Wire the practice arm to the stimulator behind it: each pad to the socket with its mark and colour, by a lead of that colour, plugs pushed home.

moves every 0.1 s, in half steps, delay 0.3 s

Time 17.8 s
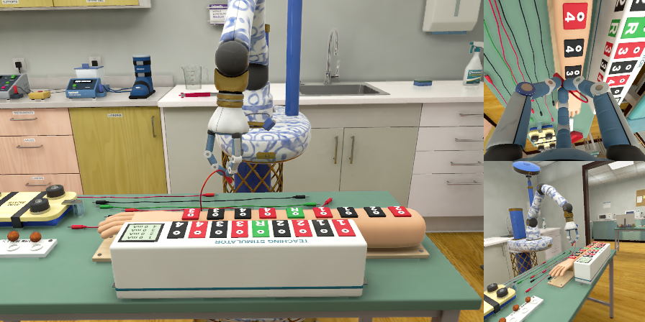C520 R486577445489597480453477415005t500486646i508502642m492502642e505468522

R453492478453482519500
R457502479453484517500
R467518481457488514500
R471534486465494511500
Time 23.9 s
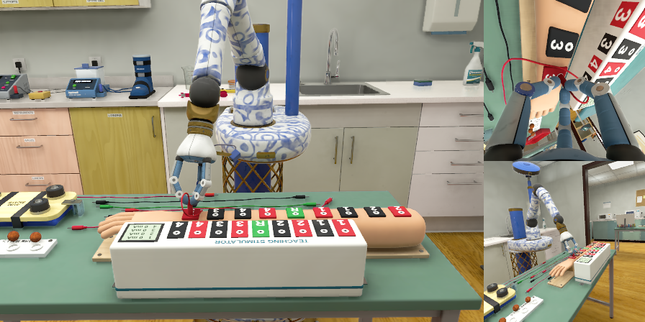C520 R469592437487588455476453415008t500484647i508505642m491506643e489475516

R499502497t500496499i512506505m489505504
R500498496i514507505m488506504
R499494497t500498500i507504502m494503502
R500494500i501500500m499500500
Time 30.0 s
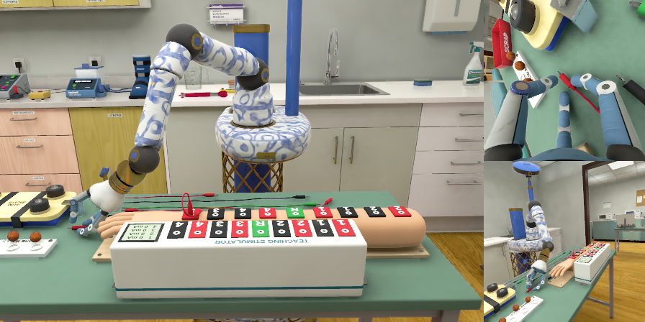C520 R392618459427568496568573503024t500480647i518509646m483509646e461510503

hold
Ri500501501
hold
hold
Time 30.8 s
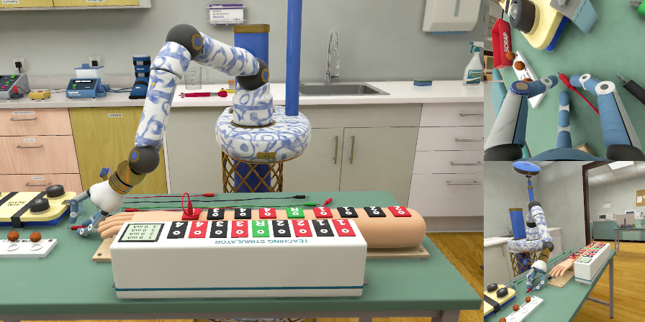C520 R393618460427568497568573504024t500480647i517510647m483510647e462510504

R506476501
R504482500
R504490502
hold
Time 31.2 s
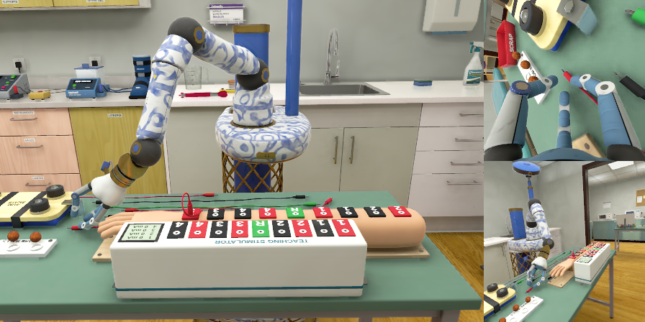C520 R394612459427568496568573504024t500480647i517510647m483510647e463505505

hold
hold
hold
R508510501500502500500
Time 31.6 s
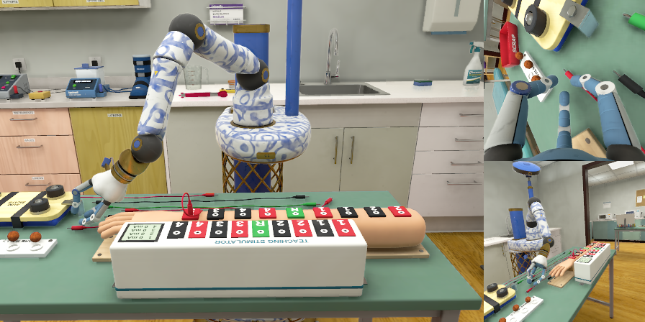C520 R395611460427568496568573504024t500480647i517510647m483510647e463504505

R514520502
R515520500
R513516501
hold
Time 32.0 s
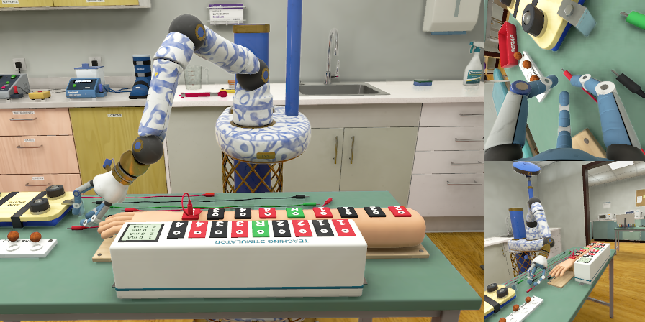C520 R396613460427568497568573503024t500480647i517510647m483510647e464505504

hold
R500500500
hold
hold
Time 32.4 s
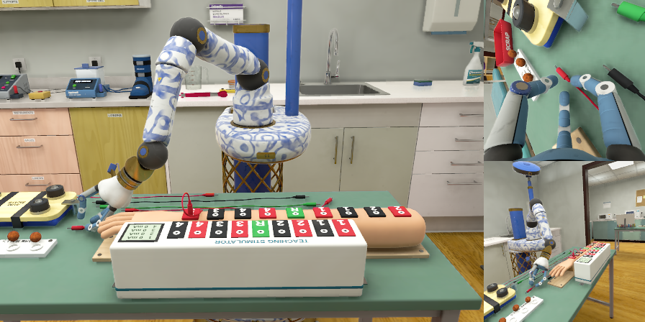C520 R398616460427568497568573503024t500480647i517510647m483510647e464506503

R496500498
R492502499500502500500
R489504500
R489504500
R489504500
R489504500
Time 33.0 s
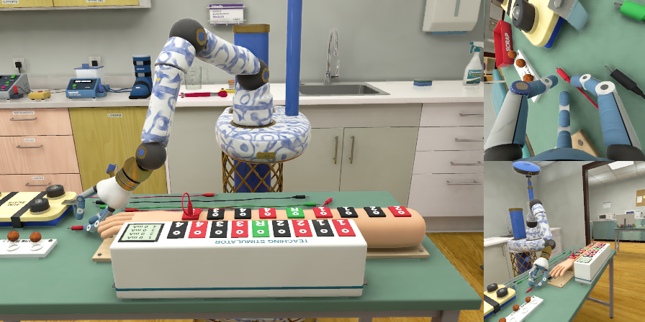C520 R396616460427568498568573502024t500480647i517510647m483510647e464508503

R489504500
R490504498500502500500
R490504498
R494506499
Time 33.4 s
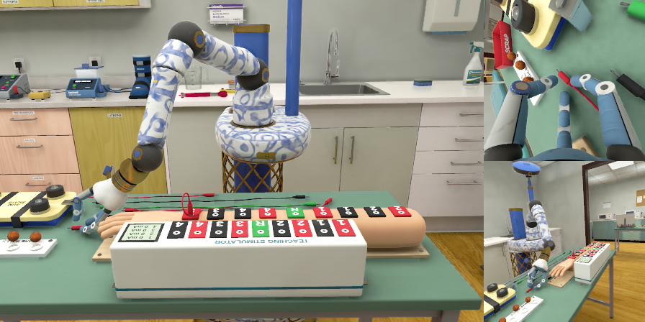C520 R394617460427568498568573502024t500480647i517510647m483510647e463509503

R497508501
R500508500
R500498500
hold
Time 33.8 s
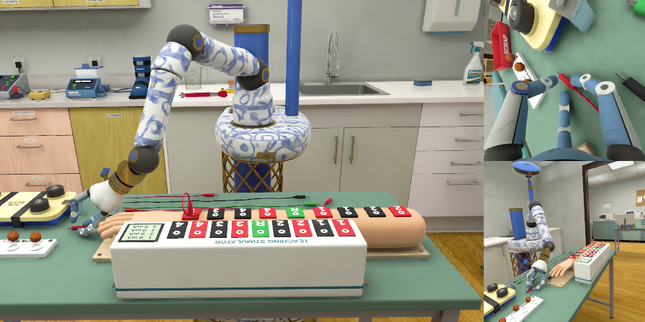C520 R393618459427568498568573502023t500480647i517509646m483509646e462511503

hold
R500500500
hold
hold
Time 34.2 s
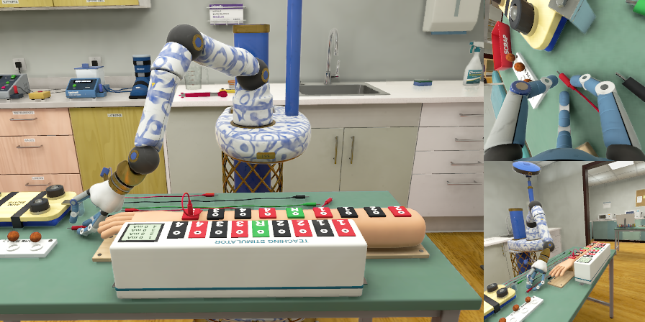C520 R393618459427568498568573502024t500480647i517510647m483510647e462511503

R500506500
R500512500
R500516500
R497518501
Ri501505501m499505502
Rm498506502
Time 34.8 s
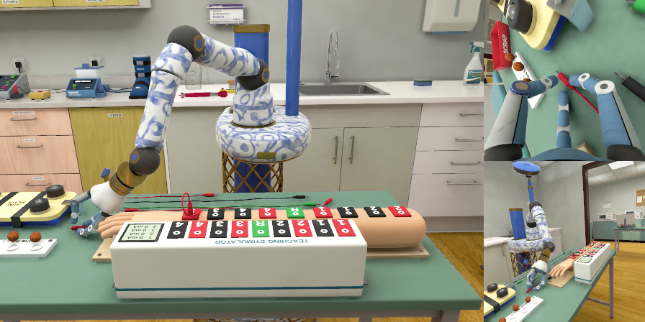C520 R393619459427568498568573502021t500480647i517505645m484505645e462511502

Ri502508503m497508503
Ri503509503m497509503
Rt500505500i492501501m508500501
Ri485499493m514497493
hold
Ri494502497m505501497
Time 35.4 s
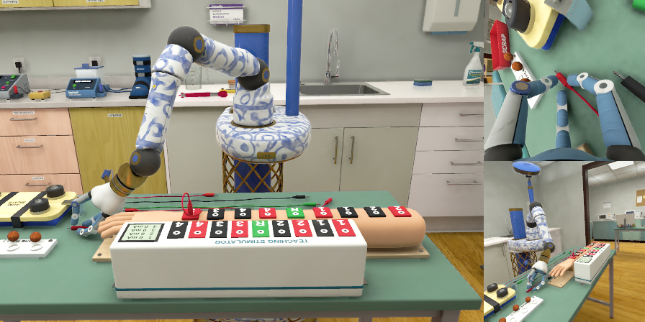C520 R393619459427568498568573502020t500480647i516504645m484504645e462512502

Ri497504501m503502500
Rt500502499i497504500m504502499
Rm504501499
hold
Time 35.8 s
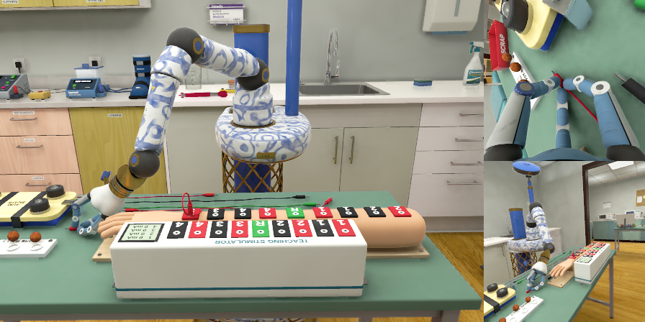C520 R392620459427568498568573502007t500484647i509502642m491501642e462513502

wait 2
R502490501
R503472499
R507446494499504497500t500499500i495501498m505500498
R516428489499512493500i492499496m507499497
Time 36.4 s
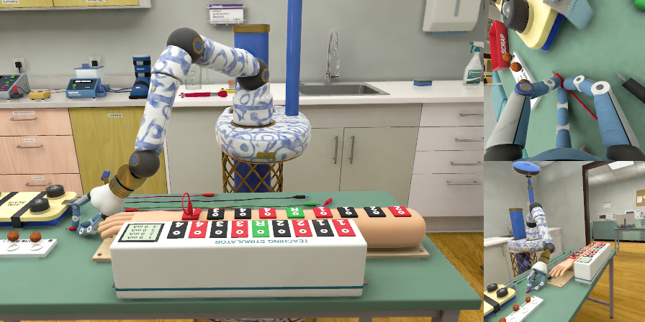C520 R393620460427568498568573502007t500485646i509504642m491502643e462512502

R538418477499526487500i490498495m508498496
R560418463498540480500i489498494m509498495
R574426455496546474500i489498494m510498495
R578436455495548472500m511498495
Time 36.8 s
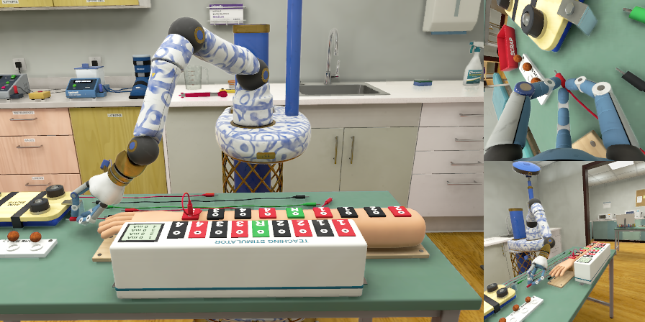C520 R397606457431572505572570494007t500484646i509505642m491503643e464503506

R581442454491548470500e503518488
R581448452488548471500e504524485
R581452454486546472500
R583456453482546475500
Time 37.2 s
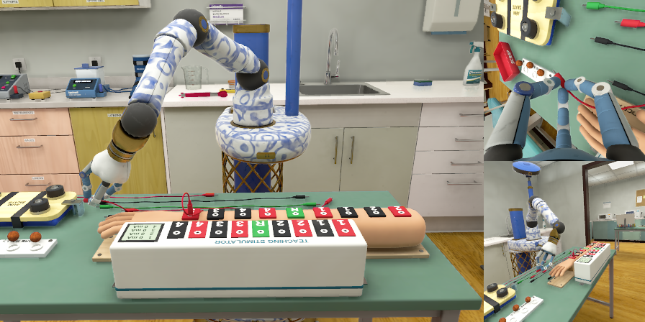C520 R412593449448583520577556469007t500484646i508504642m491502643e466503504

R585458454482546477500
R584460456480546476500
R585462454475544476500
R584464456473544477500
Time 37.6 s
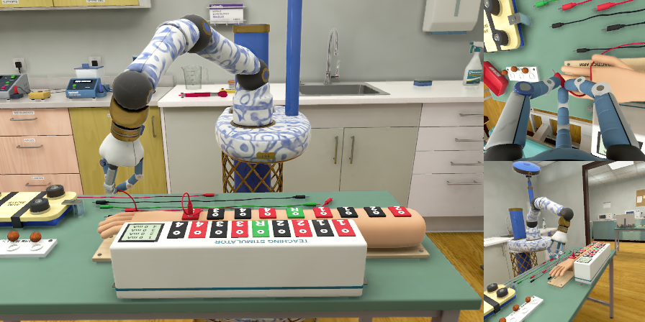C520 R431583440472593523570536438007t500484646i508504642m492502643e469506501

R585468458469542480500
R586470457465540481500
R585470458462540482500
R585472460461538483500
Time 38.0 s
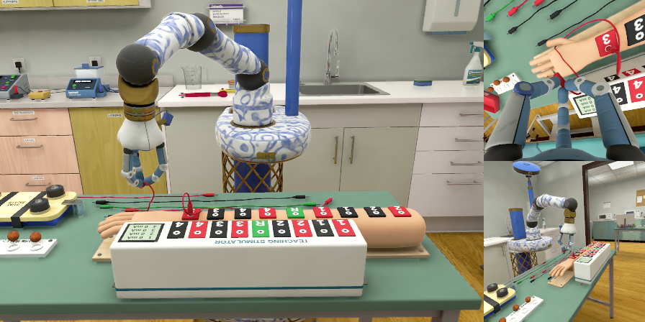C520 R450575430493599510550512414007t500484646i508504642m492502643e471500502

R586476463458534486500e511438544
R583480464455532489500
R580484465453528493500
R580488465452526495500
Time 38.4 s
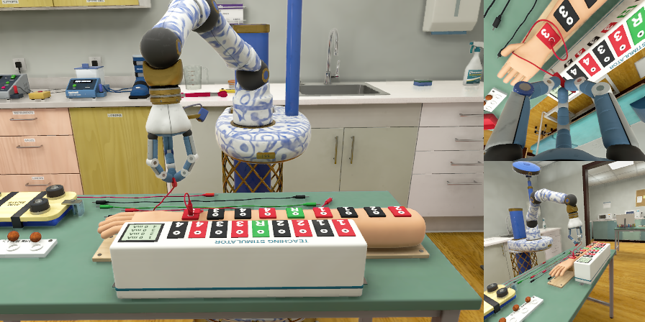C520 R471569419504598479521478405006t500484646i508504642m492502643e474487510

R577494468450522496500
R573504473449518498500
R561522479454512500500
R543526486467506501500
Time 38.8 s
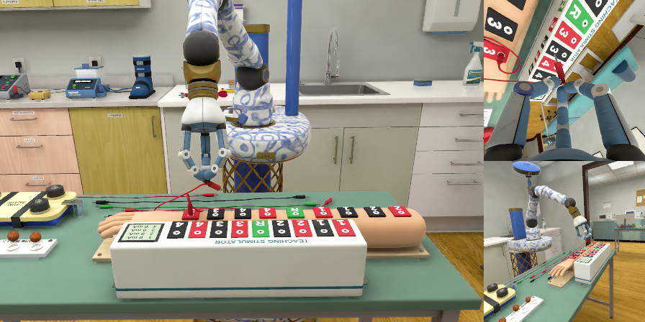C520 R485567411501586449503449414003t500484646i504505640m494500641e485477516

R518514493
hold
hold
hold
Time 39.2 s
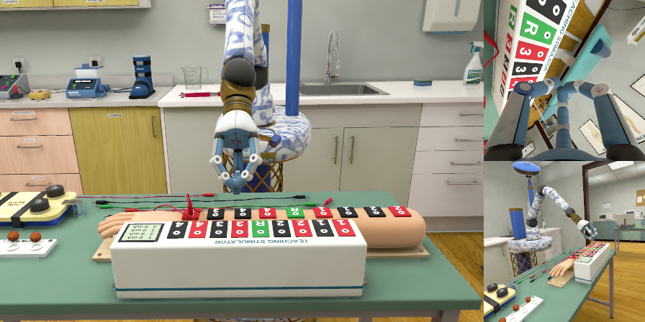C520 R497570406497568427497427432003t500484646i504505640m494500641e504475513

R499486502t500498500i504501503m499505501
R494472504503502499500t500496500i513505506m488510505
R486462512509506499500i513505506
R473462521516510498500
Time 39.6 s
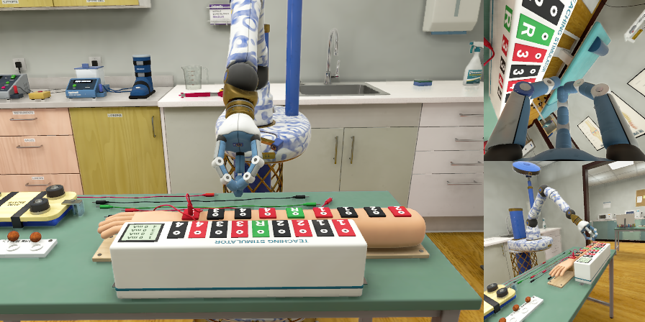C520 R497570406497568427497427432003t500484646i505505640m494500641e504475514

R462470532523516497500i503502501m497503501
R453484539528520497500
R451494542530520496500
R449502543531520494500
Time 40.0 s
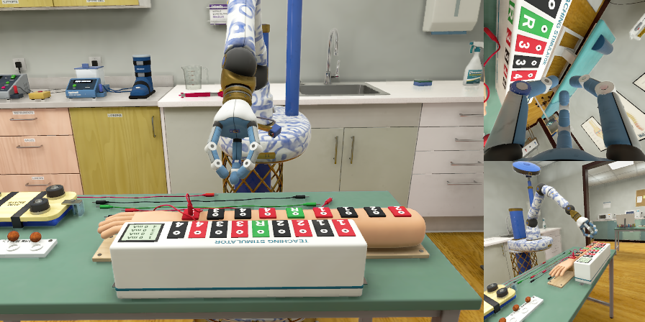C520 R492563410493574433492433426023t500480646i517510646m483509646e498471519

R447508542532520492500
R448514541530522491500
R450518541530522491500
R449520543529520488500
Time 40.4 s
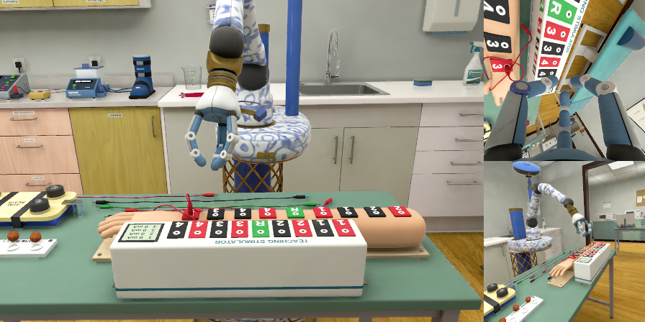C520 R480562421487589455476454415023t500480646i517510646m483510646e493470521

R447526542529520488500
R447532542529522488500
R447542542528522486500
R450550540526520485500
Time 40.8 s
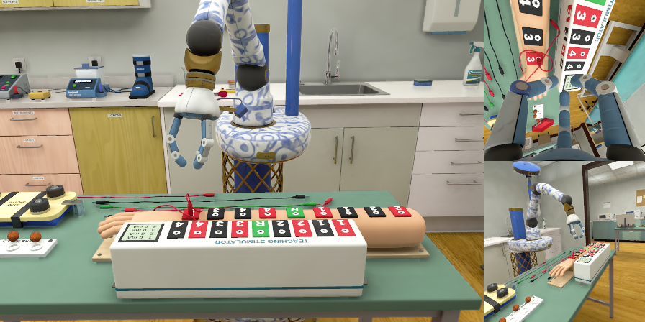C520 R470566430489596474461472412024t500480646i517510646m483510646e488474518

R458558532521516487500
R471562522515512491500
R486556513
R496544505
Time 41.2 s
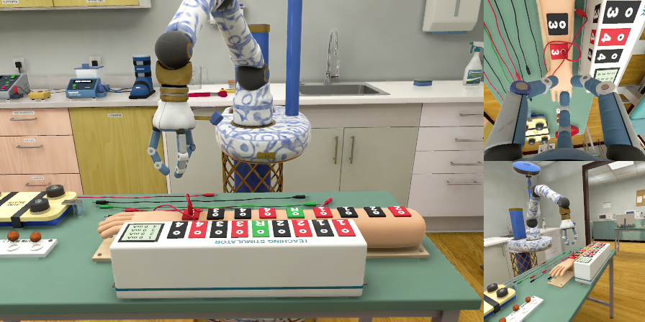C520 R460576439497600495446494416024t500480646i517510646m483510646e480482513

R499530502500500500500
R500520500
R500510500
hold
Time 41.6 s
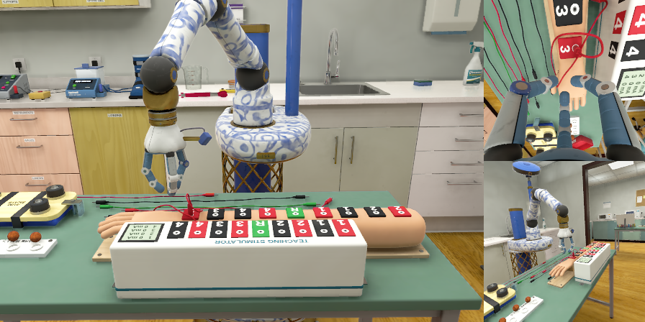C520 R457588442500600500443500418024t500480646i517510646m483510646e478486509

hold
hold
R497504497t500498500i502500500m498500500
R494512493
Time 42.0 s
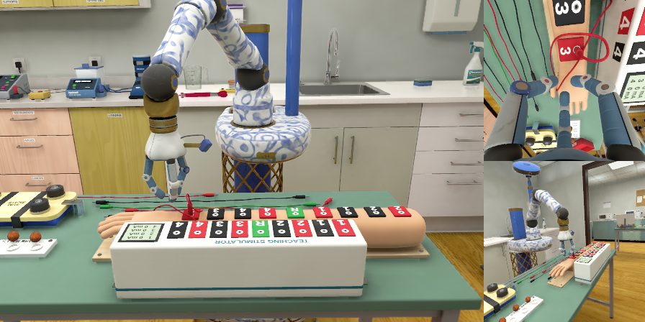C520 R457589442500600500443500418024t500480646i517510646m483510646e477487509

R496518494
R499520497
R500520500
R500518500
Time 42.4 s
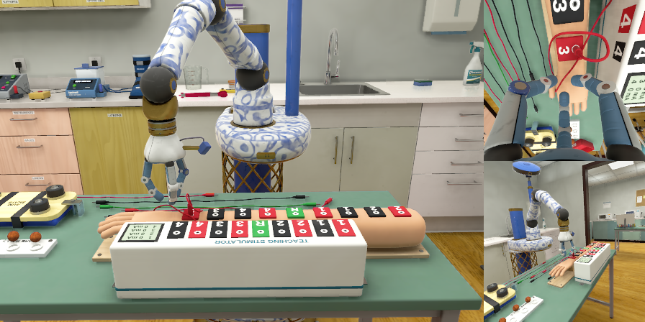C520 R456591441500600500443500418027t500478646i518510646m482510646e477489508

R500512500
R502508501
hold
R500500500
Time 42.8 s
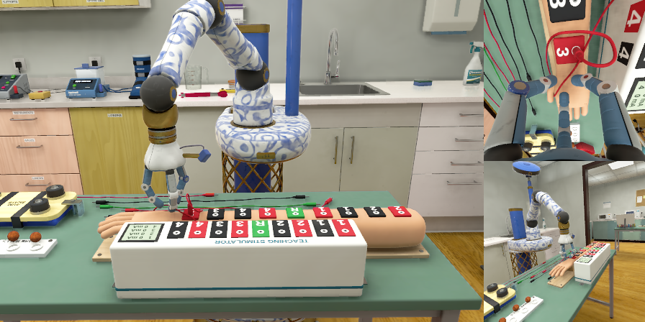C520 R456595440500600500443500418027t500478646i519510646m481510646e476490507

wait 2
Rt500504500i496498500m504498500
hold
R501500503t500504500i496498500
Rt500504500i496498500m504498500
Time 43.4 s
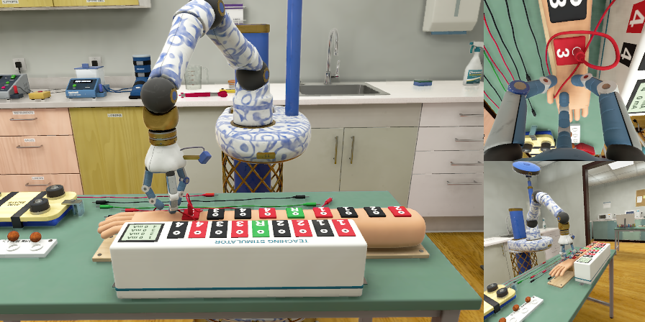C520 R456596441500600500443500418026t500479646i518510646m482510646e476491506

Rt500504500i496498500m504498500
Rt500504500i496498500m504498500
Rt500504500i496498500m504498500
Rt500504500i496498500m504498500
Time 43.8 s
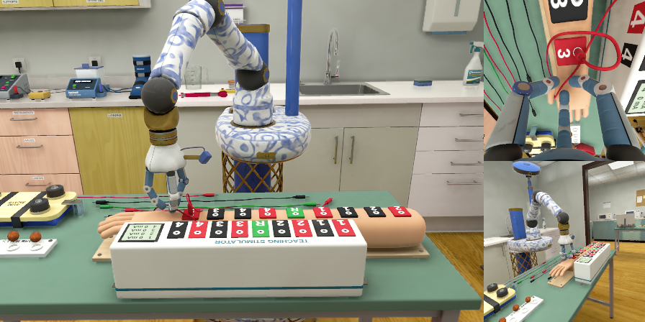C520 R456596441500600500443500418016t500484646i514508647m486508646e476490507

Rt500504500i496497500m504498500
Rt500505500i495497500m504497500
Rt500505500i495497500m505497500
Rt500506500i494496499m505497500
